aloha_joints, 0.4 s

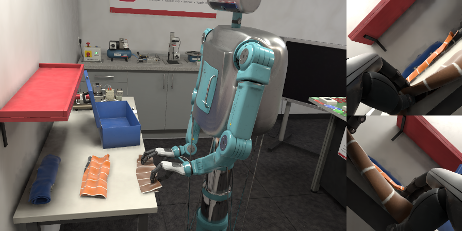R joints 5 6 -70 44 -103 -64 143, 343 -65 -10, 72 8 -69, 68 8 73, 51, tips 15 14 125, 21 80 126, 5 81 126. L joints 14 20 -92 70 -72 -75 129, 337 102 20, 67 -3 -74, -74 3 -67, 0, tips 15 -39 124, 21 -53 125, 5 -53 125. Torso joints 539. Base. Camera 512 1192 768, -20 -91 -37, -98 19 6
[0.251, 0.356, -1.613, 1.216, -1.256, -1.301, 2.248, 0.00, 0.015, -0.039, 0.124, 0.021, -0.053, 0.125, 0.005, -0.053, 0.125, 0.088, 0.097, -1.222, 0.766, -1.805, -1.115, 2.492, 0.53, 0.015, 0.014, 0.125, 0.021, 0.080, 0.126, 0.005, 0.081, 0.126, 0.539, 0.000, 0.000, 0.000]

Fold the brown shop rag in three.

[0.247, 0.362, -1.641, 1.232, -1.250, -1.331, 2.246, 0.00, 0.017, -0.056, 0.117, 0.021, -0.042, 0.121, 0.005, -0.047, 0.123, 0.055, 0.112, -1.226, 0.800, -1.806, -1.130, 2.474, 0.50, 0.015, 0.014, 0.125, 0.021, 0.077, 0.125, 0.005, 0.076, 0.124, 0.538, 0.000, 0.000, 0.000]
